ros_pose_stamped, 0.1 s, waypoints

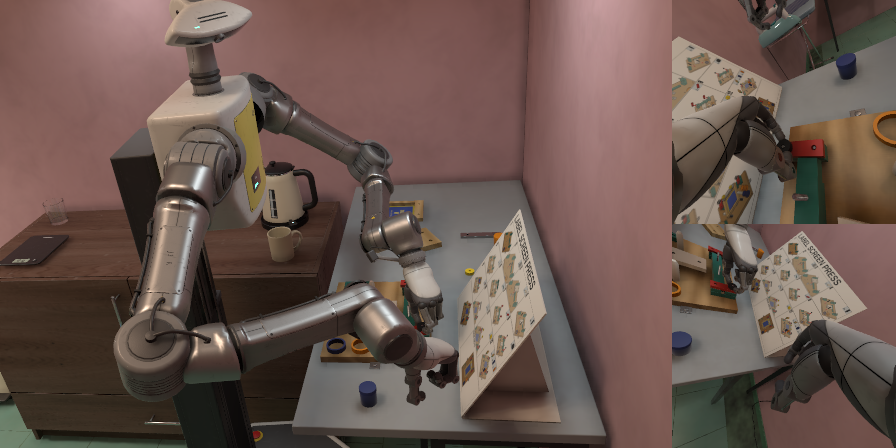R 464 -441 151, 0 0 -100, 74 67 0, 17, tips 16 27 122, 17 75 123, 7 47 80, -11 43 71. L 477 -128 58, 0 0 -100, -37 93 0, 8, tips 17 -35 123, 18 -71 124, 6 -47 80, -11 -43 71. Base. Camera 399 -1259 922, -7 89 -45, 99 3 -11
right_pose: {position: {x: 0.4645, y: -0.4413, z: 0.1514}, orientation: {x: 0.404, y: 0.915, z: -0.002, w: 0.001}}
right_gripper: {position: 0.0172}
right_thumb: {thumb_x: 0.0159, thumb_y: 0.0274, thumb_z: 0.1218}
right_index: {index_x: 0.0173, index_y: 0.0746, index_z: 0.1232}
right_middle: {middle_x: 0.0069, middle_y: 0.0469, middle_z: 0.0799}
right_ring: {ring_x: -0.0107, ring_y: 0.0434, ring_z: 0.0712}
left_pose: {position: {x: 0.4773, y: -0.1281, z: 0.0585}, orientation: {x: -0.191, y: 0.982, z: -0.001, w: 0.001}}
left_gripper: {position: 0.0084}
left_thumb: {thumb_x: 0.0170, thumb_y: -0.0346, thumb_z: 0.1230}
left_index: {index_x: 0.0177, index_y: -0.0715, index_z: 0.1240}
left_middle: {middle_x: 0.0065, middle_y: -0.0470, middle_z: 0.0798}
left_ring: {ring_x: -0.0107, ring_y: -0.0434, ring_z: 0.0706}
base: {forward: 0.0000, left: 0.0000, turn_left: 0.000}

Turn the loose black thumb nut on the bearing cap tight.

right_pose: {position: {x: 0.4648, y: -0.4419, z: 0.1510}, orientation: {x: 0.397, y: 0.918, z: -0.001, w: 0.001}}
right_thumb: {thumb_x: 0.0165, thumb_y: 0.0280, thumb_z: 0.1218}
right_index: {index_x: 0.0169, index_y: 0.0746, index_z: 0.1232}
right_middle: {middle_x: 0.0069, middle_y: 0.0469, middle_z: 0.0800}
right_ring: {ring_x: -0.0107, ring_y: 0.0434, ring_z: 0.0708}
left_pose: {position: {x: 0.4776, y: -0.1285, z: 0.0580}, orientation: {x: -0.118, y: 0.993, z: 0.000, w: 0.000}}
left_gripper: {position: 0.0000}
left_thumb: {thumb_x: 0.0200, thumb_y: -0.0616, thumb_z: 0.1100}
left_index: {index_x: 0.0237, index_y: -0.0435, index_z: 0.1080}
left_middle: {middle_x: 0.0066, middle_y: -0.0471, middle_z: 0.0736}
left_ring: {ring_x: -0.0107, ring_y: -0.0435, ring_z: 0.0653}
base: {forward: -0.0005, left: -0.0001, turn_left: -0.001}
